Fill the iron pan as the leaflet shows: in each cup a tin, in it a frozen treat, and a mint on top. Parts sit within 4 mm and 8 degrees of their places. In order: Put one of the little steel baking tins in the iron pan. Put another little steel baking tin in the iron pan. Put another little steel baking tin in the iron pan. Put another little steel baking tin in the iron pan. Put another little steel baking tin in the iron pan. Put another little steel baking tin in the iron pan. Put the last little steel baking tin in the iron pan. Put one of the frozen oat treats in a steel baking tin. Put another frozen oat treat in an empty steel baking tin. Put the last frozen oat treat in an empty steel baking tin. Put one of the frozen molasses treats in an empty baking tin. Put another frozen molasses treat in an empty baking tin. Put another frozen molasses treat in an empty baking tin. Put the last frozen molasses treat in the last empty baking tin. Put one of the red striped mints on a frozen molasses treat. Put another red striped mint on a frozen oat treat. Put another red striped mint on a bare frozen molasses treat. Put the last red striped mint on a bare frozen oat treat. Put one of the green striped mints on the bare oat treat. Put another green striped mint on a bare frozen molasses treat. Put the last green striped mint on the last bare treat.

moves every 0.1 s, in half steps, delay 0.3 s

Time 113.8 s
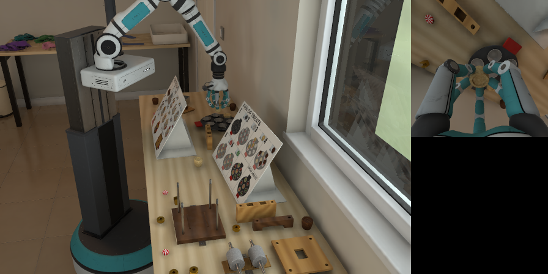C527 R518697720500600500515501599035t500474646i524492646m515520646r485521646l475492646e456554709

R501528526
R500512508i494503497r504494497l507503497
R498502500
R498498498
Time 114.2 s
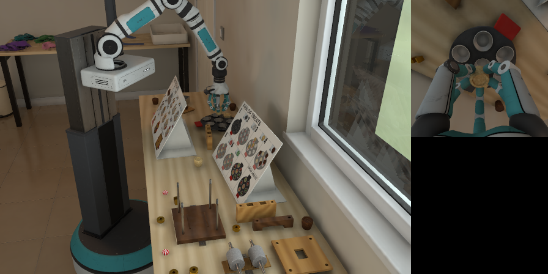C527 R519708736500600500515501599035t500474646i524492646m515520646r485521646l475492646e461563718

hold
R496500499
R496508501
R496518501
R494530503
